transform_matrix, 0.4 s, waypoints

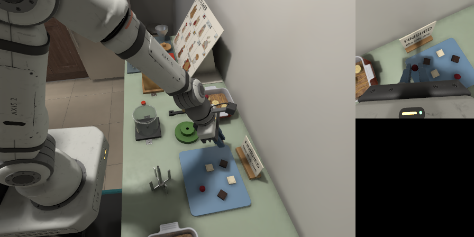R 583 77 86, 49 -14 -86, -28 -96 0, 19. Camera 416 -259 626, 5 63 -77, 100 -8 -1
matrix: 0.826 -0.276 0.492 0.583 -0.238 -0.961 -0.140 0.077 0.511 -0.002 -0.859 0.086; gripper: 0.019

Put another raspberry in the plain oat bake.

matrix: 0.855 -0.051 0.517 0.634 -0.046 -0.999 -0.021 0.221 0.517 -0.005 -0.856 0.092; gripper: 0.018
